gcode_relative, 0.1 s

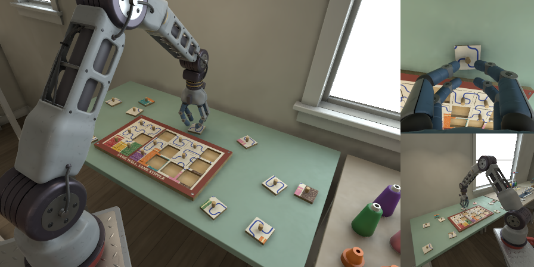R 651 -468 52, -1 0 -100, -71 -70 0, 24, tips 18 -20 146, 18 20 147, -18 19 146, -18 -19 146. Base. Camera -123 -160 604, 74 -32 -59, -39 -92 1

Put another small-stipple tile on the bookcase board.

G91 G1 X0.1 Y-0.1 Z-8.2 A0.0 B0.0 C0.0 S20.4
M100 (thumb) 0.0 3.1 0.0
M100 (index) 0.0 -3.8 0.0
M100 (middle) 0.0 -3.3 -0.1
M100 (ring) 0.0 3.3 -0.1
